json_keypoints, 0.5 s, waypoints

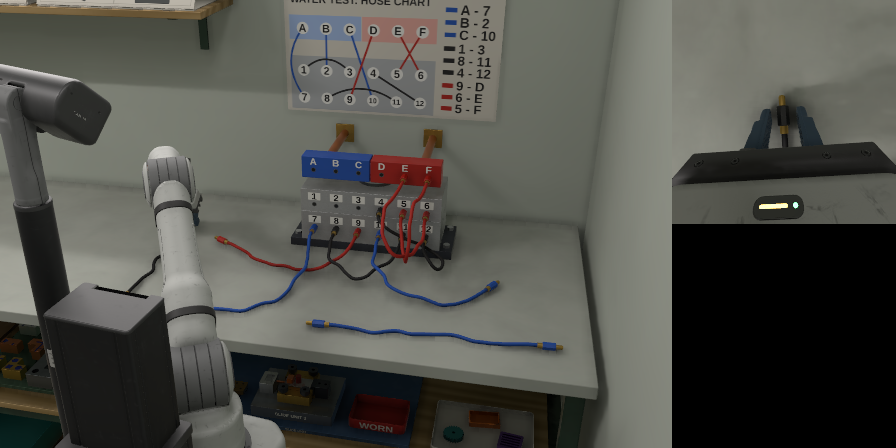R 741 409 871, 52 7 -85, 13 -99 0, 32. Base. Camera -847 -581 1739, 85 30 -44, 33 -94 -1
{"arm": {"points": [678.4, 401.4, 973.7, 737.3, 434.9, 871.4, 744.1, 383.7, 871.5]}, "base": [0.0, 0.0, 0.000]}

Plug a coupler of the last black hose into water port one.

{"arm": {"points": [676.8, 401.8, 964.3, 736.5, 433.4, 862.2, 742.3, 385.3, 862.2]}}
